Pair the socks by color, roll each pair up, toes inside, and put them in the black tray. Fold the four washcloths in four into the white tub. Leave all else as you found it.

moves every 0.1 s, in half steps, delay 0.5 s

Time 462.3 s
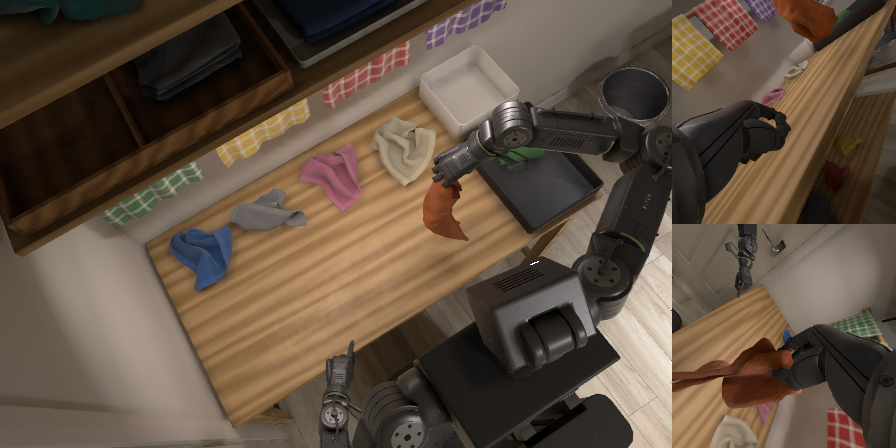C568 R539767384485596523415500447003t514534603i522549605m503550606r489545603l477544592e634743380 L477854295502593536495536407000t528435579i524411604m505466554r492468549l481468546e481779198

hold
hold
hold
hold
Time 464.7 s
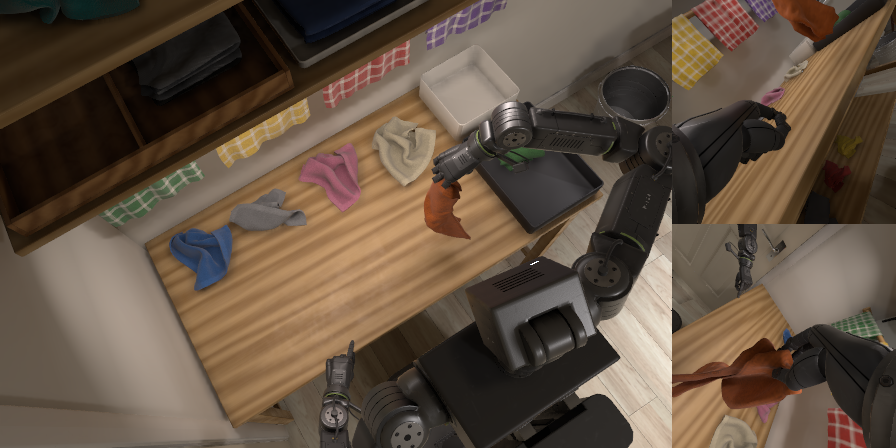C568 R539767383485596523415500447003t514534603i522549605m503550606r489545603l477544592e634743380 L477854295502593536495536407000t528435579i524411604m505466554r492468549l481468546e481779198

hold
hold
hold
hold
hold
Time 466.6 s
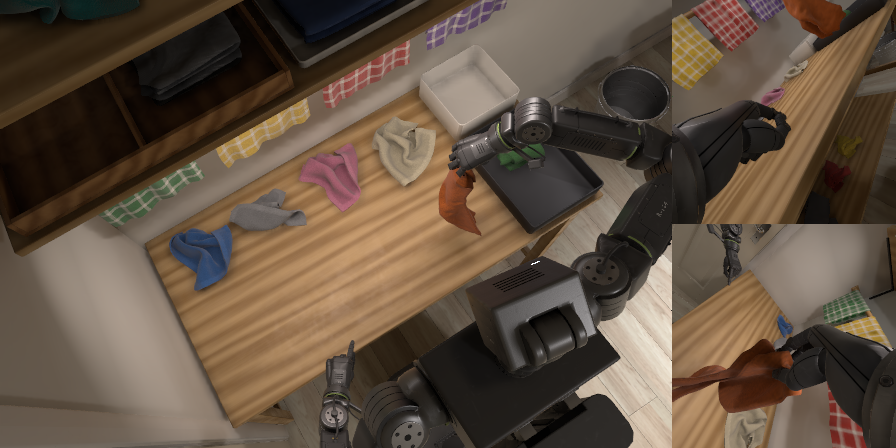C568 R549771392485596523408495462003t514534603i522549605m503550606r489545603l477544592e645742372 L477854295502593536495536407000t528435579i524411604m505466554r492468549l481468546e481779198

R517526510498512502500
R511520507498510502500
R508512503
hold
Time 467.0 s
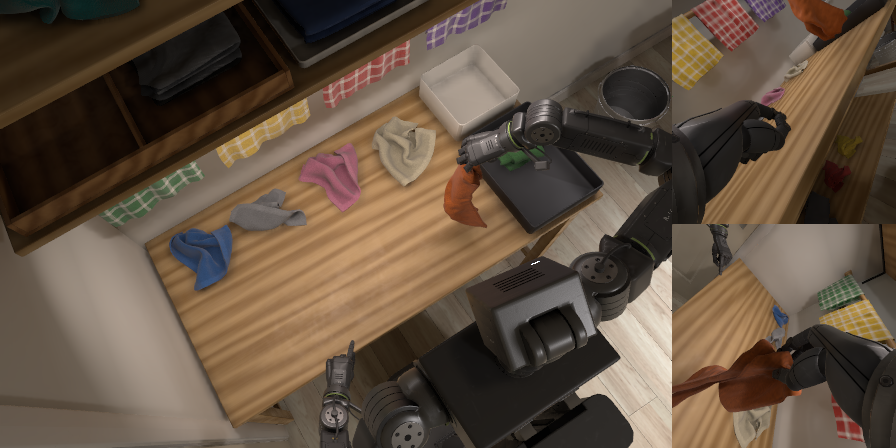C568 R553775395486596523405493471003t513534603i522549605m503550606r489545603l477544592e650741368 L477854295502593536495536407000t528435579i524411604m505466554r492468549l481468546e481779198

hold
hold
hold
hold
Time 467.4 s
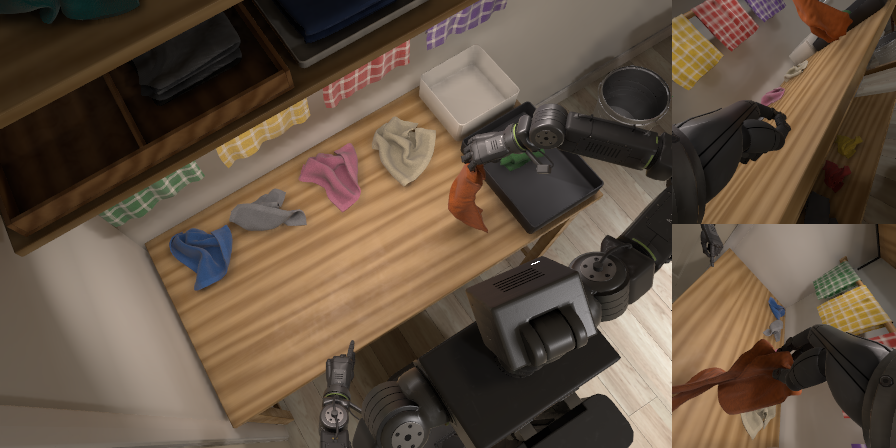C568 R557780398486596522402490481003t513534603i522549605m503550606r489545603l477544592e653741365 L477854295502593536495536407000t528435579i524411604m505466554r492468549l481468546e481779198

hold
hold
hold
hold
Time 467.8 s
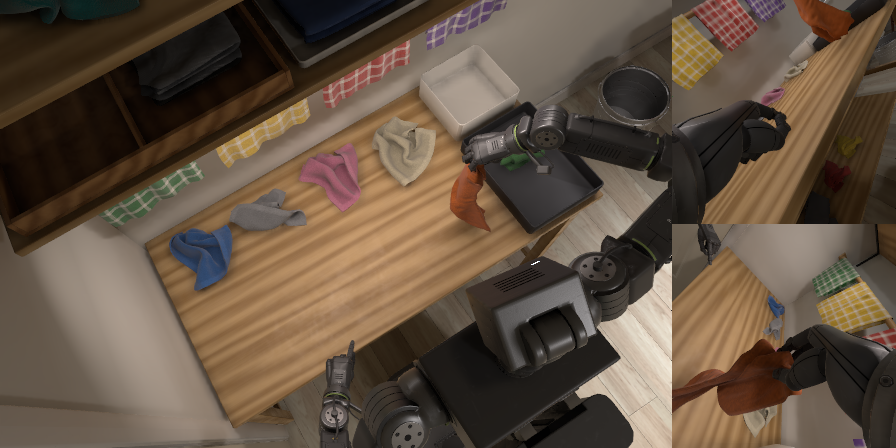C568 R557781399486597522402490482003t513534603i522549605m503550606r489545603l477544592e653741365 L477854295502593536495536407000t528435579i524411604m505466554r492468549l481468546e481779198

hold
hold
hold
hold
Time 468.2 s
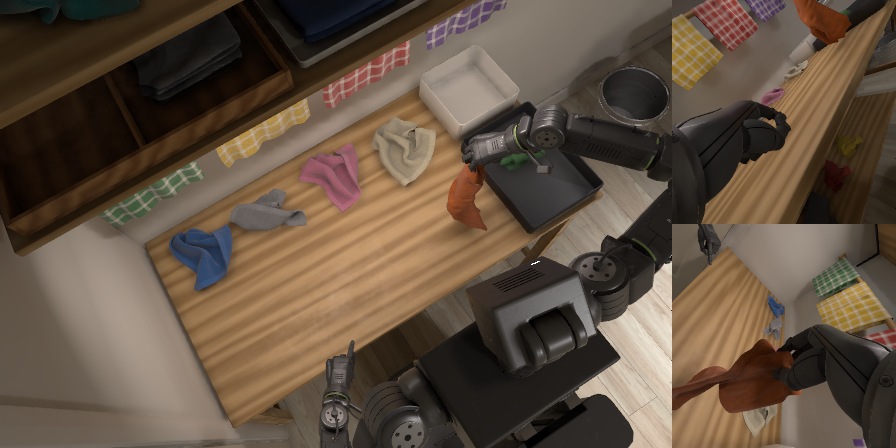C568 R557781399486597522402490482003t513534603i522549605m503550606r489545603l477544592e653741365 L477854295502593536495536407000t528435579i524411604m505466554r492468549l481468546e481779198

hold
R493510493
R483522488
R472536482
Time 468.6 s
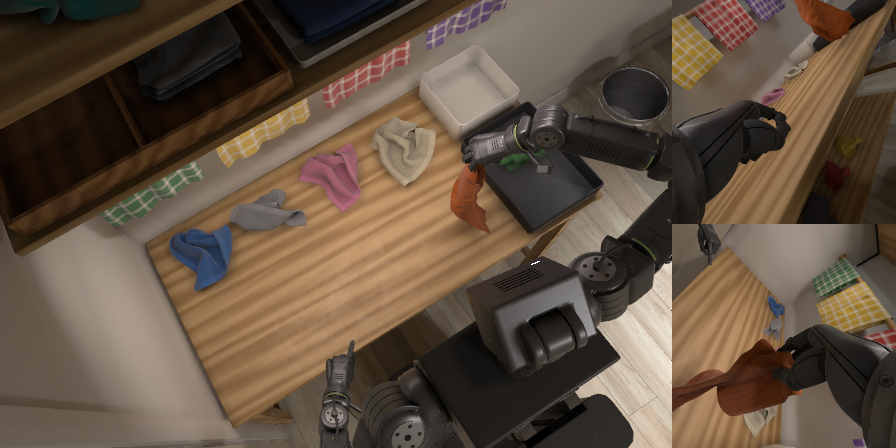C568 R557781399486597522402490482003t513534603i522549605m503550606r489545603l477544592e653741365 L477854295502593536495536407000t528435579i524411604m505466554r492468549l481468546e481779198

R464546479498500498500
R459552475
R457554474
R457554472498498500500
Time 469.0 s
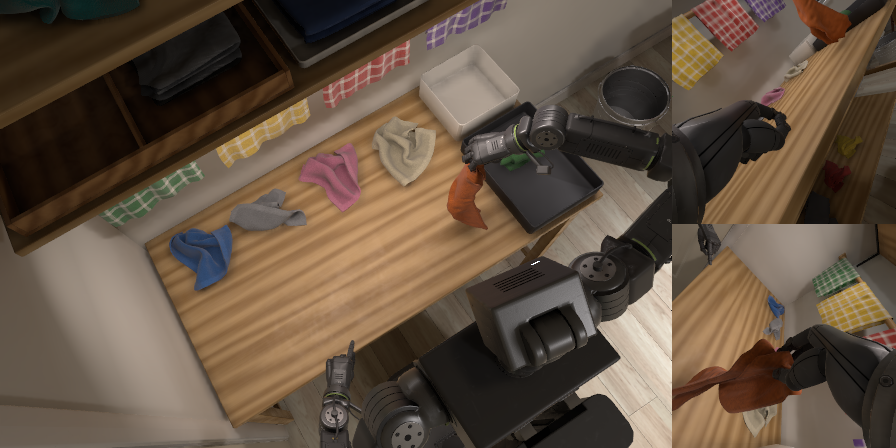C568 R557782398486597522402490482003t513534603i522549605m503550606r489545603l477544592e653741365 L477854295502593536495536407000t528435579i524411604m505466554r492468549l481468546e481779198

R457552472498496498500
R457552472498494498500
R457552472498494498500e459530525
R455552472498494498500
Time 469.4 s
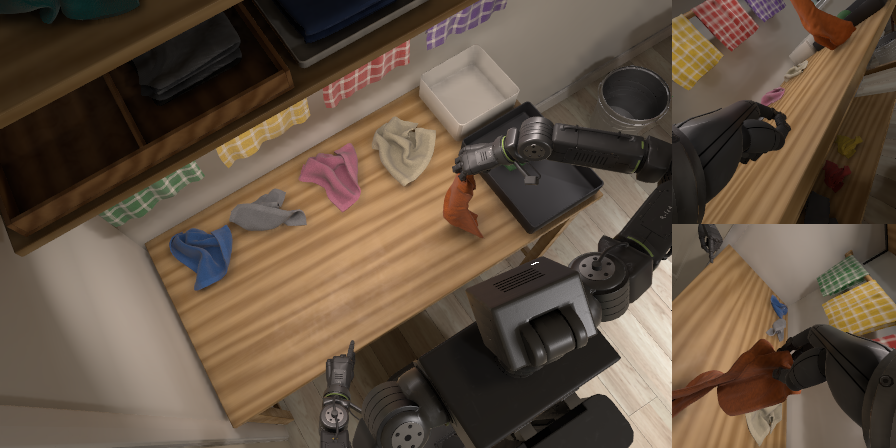C568 R552789395487597521402491482003t513534603i522549605m503550606r489545603l477544592e649744368 L477854295502593536495536407000t528435579i524411604m505466554r492468549l481468546e481779198

R455550472498492498500
R455550472498492498500
R455550472498492498500
R455552472498494498500
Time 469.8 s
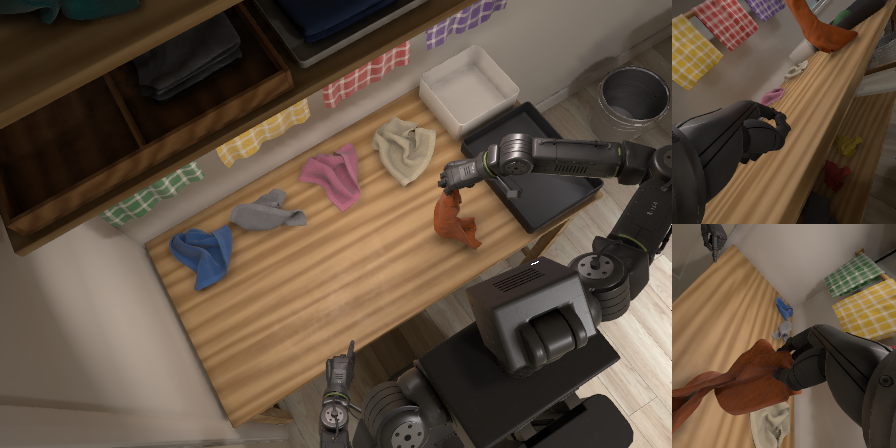C568 R544799391488597520402492480003t513534603i522549605m503550606r489545603l477544592e643750372 L477854295502593536495536407000t528435579i524411604m505466554r492468549l481468546e481779198

R455552472498494498500
R457550472498494498500
R457550471498492498500t500508498i495495499m500496499r500499499l500501500
R457550472498492498500t502520491i495489496m500493497
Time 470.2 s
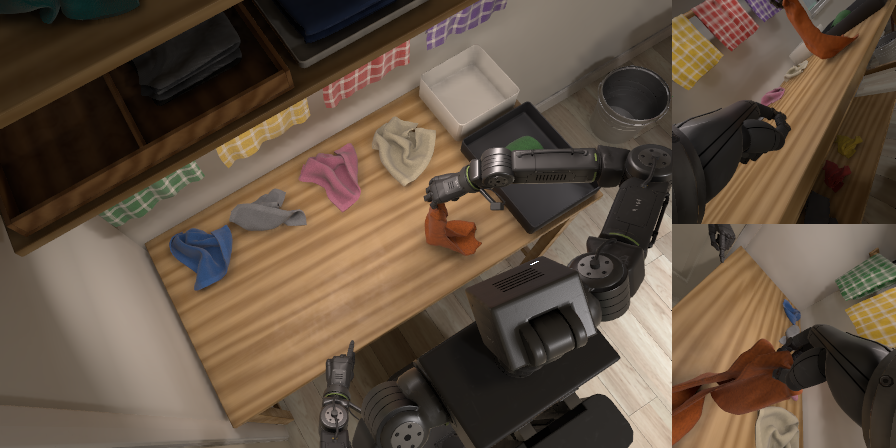C568 R537807387488598518403493477003t513534603i522549605m503550606r489545603l477544592e636756376 L477854295502593536495536407000t528435579i524411604m505466554r492468549l481468546e481779198

R455550472497492496500t504531483i495482492m501490495
R455552472497490496500t501510497i498493498m501496498r500498500l500499500
R455552472497488496500t503521491i496487495m501493497l500499500
R457550474496486498500t504532482i495482492m500489495
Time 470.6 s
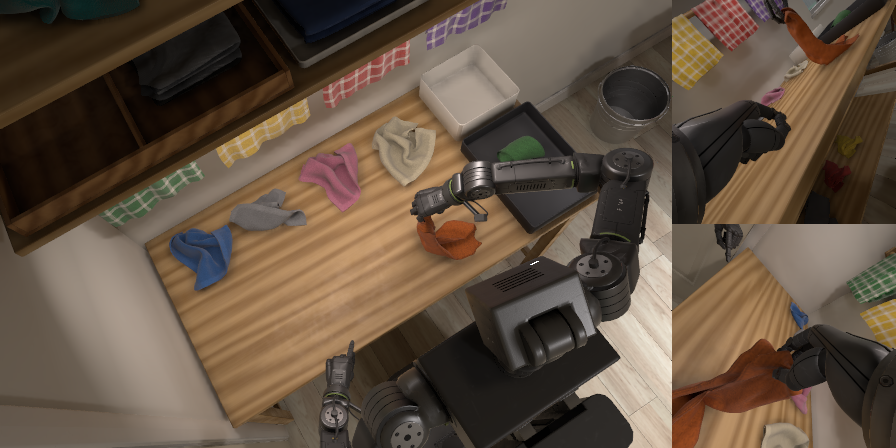C568 R528817381490598516404494472003t513534603i522549605m503550606r489545603l477544592e627763378 L477854295502593536495536407000t528435579i524411604m505466554r492468549l481468546e481779198

R457550474497484496500i498481491
R457550474497484496500
R455550474497486496500
R455550472497486496500
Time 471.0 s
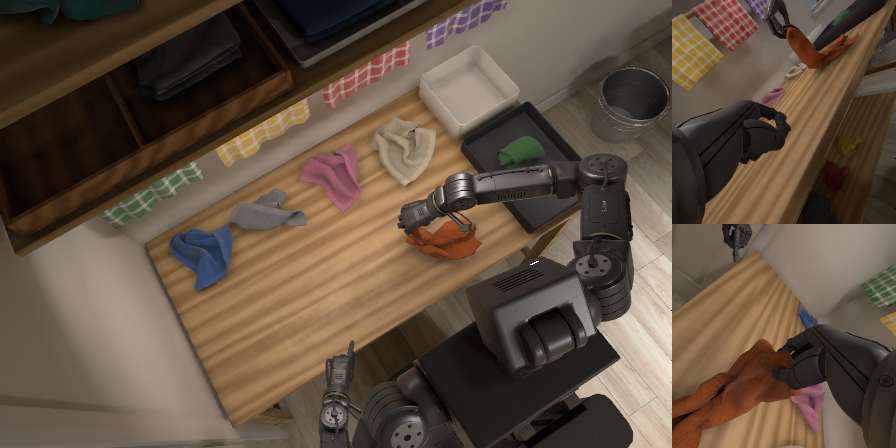C568 R520827377491599514406496467003t513534604i522549606m504550606r489545603l477545592e618770379 L477854295502593536495536407000t528435579i524411604m505466554r492468549l481468546e481779198

R455550472497486496500i501480491
R457550472497486496500
R457550472496486498500
R455548472494484497500
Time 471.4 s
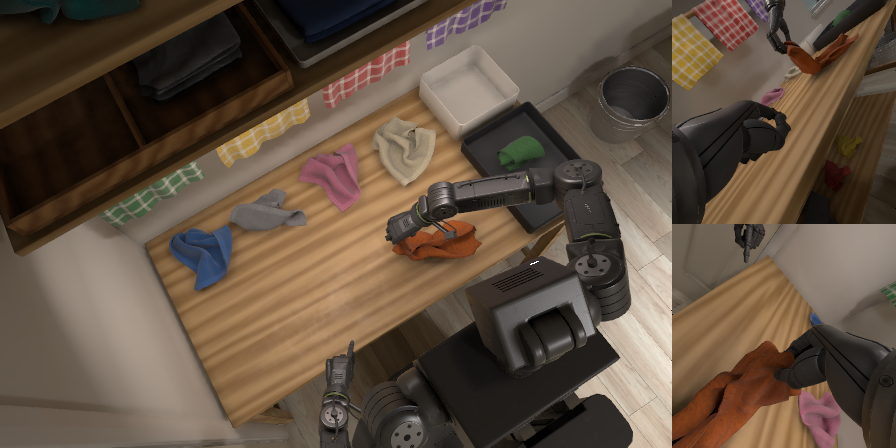C568 R512836372493599511409498459002t511534604i515550606m503549606r489544603l477544592e608775379 L477854295502593536495536407000t528435579i524411604m505466554r492468549l481468546e481779198

R453548472494482497500m501489495
R453548472495480495500
R453546470495480495500
R453544470495480495500
